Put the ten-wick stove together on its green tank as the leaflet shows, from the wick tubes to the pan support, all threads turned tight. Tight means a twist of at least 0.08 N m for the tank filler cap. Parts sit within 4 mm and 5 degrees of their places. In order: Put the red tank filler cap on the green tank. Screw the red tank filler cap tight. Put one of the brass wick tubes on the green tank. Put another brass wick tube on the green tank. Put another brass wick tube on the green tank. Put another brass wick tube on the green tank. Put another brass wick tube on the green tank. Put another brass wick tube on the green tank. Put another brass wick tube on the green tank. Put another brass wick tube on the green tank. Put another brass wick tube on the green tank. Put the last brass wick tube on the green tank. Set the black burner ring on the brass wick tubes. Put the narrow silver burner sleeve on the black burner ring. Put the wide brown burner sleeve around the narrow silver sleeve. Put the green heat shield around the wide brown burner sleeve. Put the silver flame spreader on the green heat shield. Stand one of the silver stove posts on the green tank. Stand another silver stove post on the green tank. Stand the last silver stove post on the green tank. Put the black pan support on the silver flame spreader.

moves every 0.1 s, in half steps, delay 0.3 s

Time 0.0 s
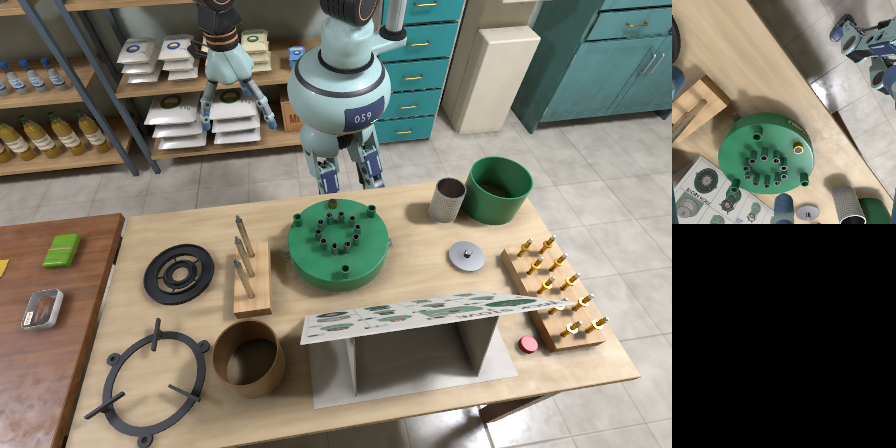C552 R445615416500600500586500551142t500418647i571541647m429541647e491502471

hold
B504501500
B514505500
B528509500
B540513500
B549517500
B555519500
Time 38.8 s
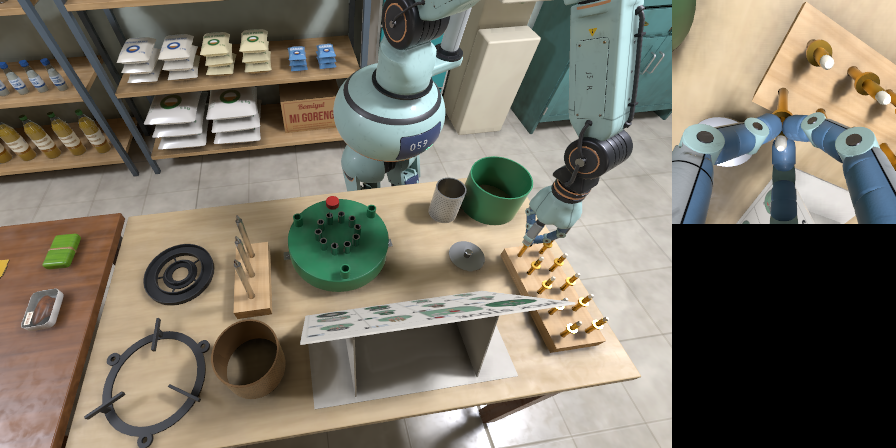C552 R610662364500600499515499401004t500490646i507503645m490506646e583529409

R398480507i483491488
R392484508
R394488509
R392488508
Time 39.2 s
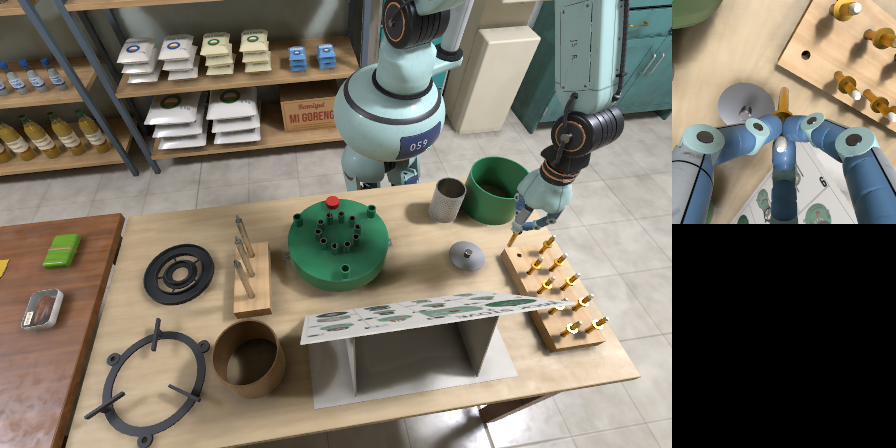C552 R597651365500600499514499401003t500490645i506503645m490506646e574520414

R394488507
R394488507
R392488508
R392488508
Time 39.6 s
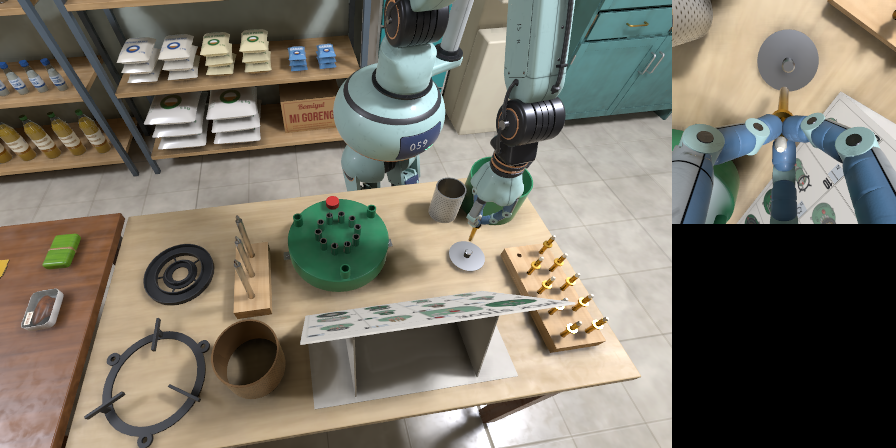C552 R573648366501600499514499401003t500490645i506503645m490506646e562514416

R394488507
R393488505
R393488505
R392488508
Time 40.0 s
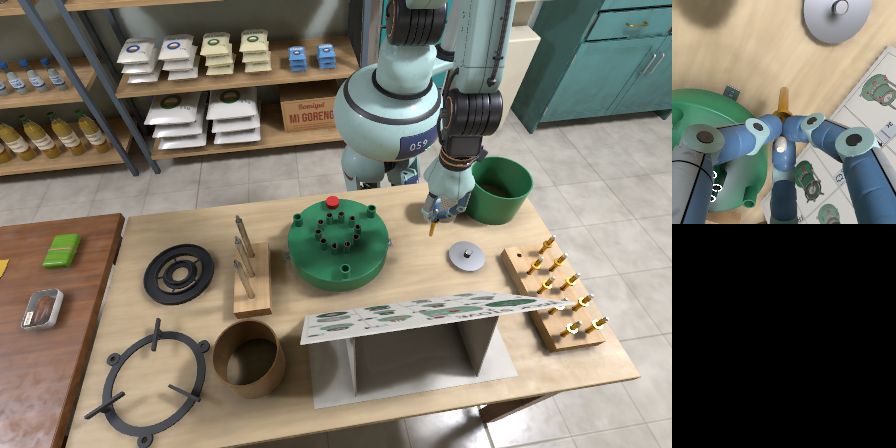C552 R550646368501600499515499401003t500490645i506503645m490506646e550511418

R394488507
R391488506
R393490505
R391494506
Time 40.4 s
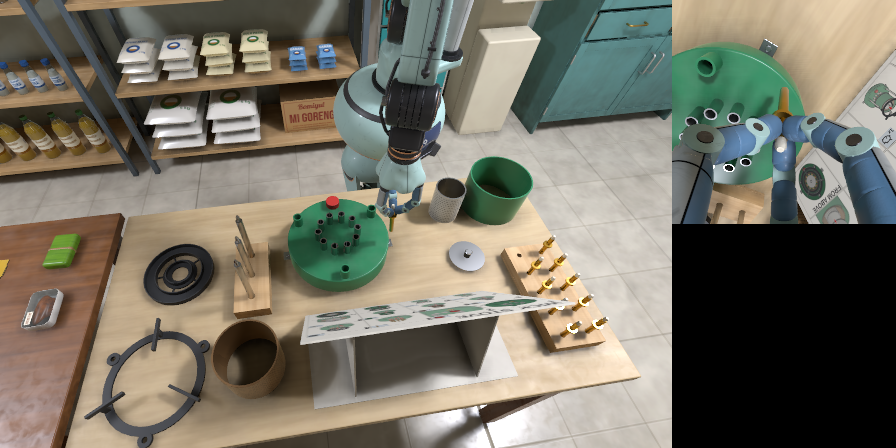C552 R526643370501600499515499401003t500490645i506503645m490506646e540510420

R395502505502502502500
R403512504
R434524504500500502500i484491489m519488487
R460530501
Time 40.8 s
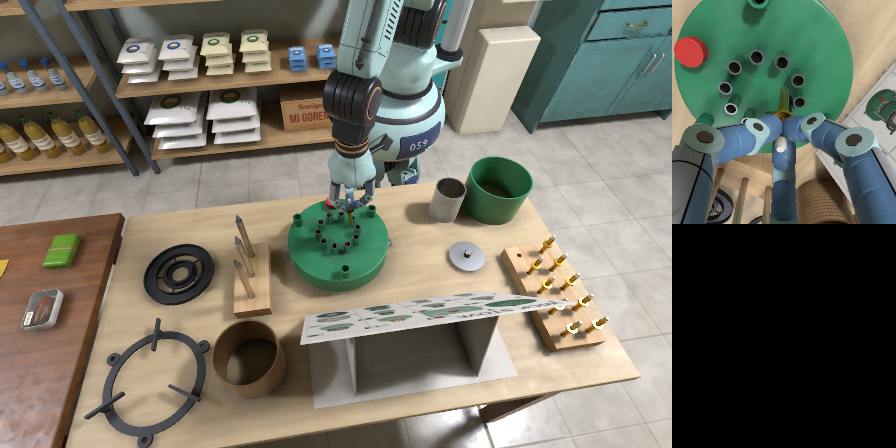C552 R503641372501600499515499401003t500490645i506503645m490506646e529511421

R484518499
R496506501
hold
hold
